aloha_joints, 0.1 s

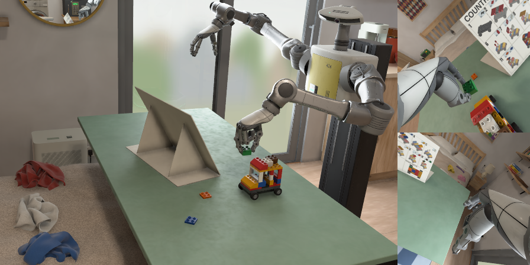R joints 62 105 -44 103 -82 69 -159, 508 -445 328, 0 1 -100, 100 0 0, 104, tips 9 -10 133, 25 112 135, 6 113 135, -11 113 131. L joints 53 66 -39 92 65 -70 28, 717 424 173, 0 1 -100, -100 10 0, 14, tips 15 -29 134, 16 -71 135, 7 -48 68, -11 -47 60. Torso joints 638. Base. Camera 1449 1677 749, -38 -86 -34, -92 38 6
[0.917, 1.159, -0.675, 1.606, 1.135, -1.213, 0.481, 0.14, 0.015, -0.029, 0.134, 0.016, -0.071, 0.135, 0.007, -0.048, 0.068, -0.011, -0.047, 0.060, 1.088, 1.829, -0.771, 1.797, -1.436, 1.199, -2.774, 1.00, 0.009, -0.010, 0.133, 0.025, 0.112, 0.135, 0.006, 0.113, 0.135, -0.011, 0.113, 0.131, 0.638, 0.000, 0.000, 0.000]

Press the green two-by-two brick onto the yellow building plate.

[0.915, 1.156, -0.673, 1.590, 1.146, -1.207, 0.468, 0.00, 0.015, -0.050, 0.128, 0.019, -0.052, 0.128, 0.007, -0.048, 0.068, -0.011, -0.047, 0.060, 1.096, 1.813, -0.768, 1.795, -1.450, 1.215, -2.764, 1.00, 0.009, -0.010, 0.133, 0.025, 0.112, 0.135, 0.007, 0.113, 0.135, -0.011, 0.113, 0.131, 0.638, -0.006, -0.006, 0.001]
